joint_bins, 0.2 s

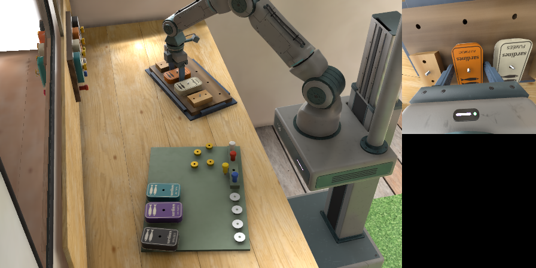R joints 48 47 0 81 0 52 -64, 478 -445 42, 0 0 -100, -29 96 0, 72. Torso joints 488. Base. Camera 767 1180 1174, -17 -73 -66, -97 24 -1

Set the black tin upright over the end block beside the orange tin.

128 124 128 128 128 132 128 168 128 128 128 128
